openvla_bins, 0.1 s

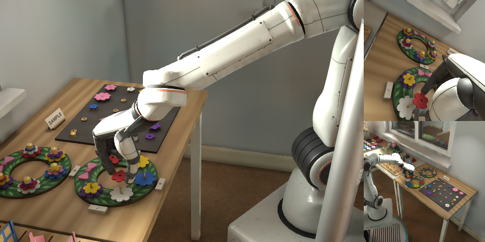R -151 124 993, 1 85 52, -80 -30 51, 21, tips 21 36 177, 21 94 178, 10 62 98, -14 58 87, -30 57 79. Base. Camera 683, -2 -86 -52

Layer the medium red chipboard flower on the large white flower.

128 128 128 128 128 128 11 128 128 128 128 128 128 128 128 128 128 128 128 128 128 128 128 128 128
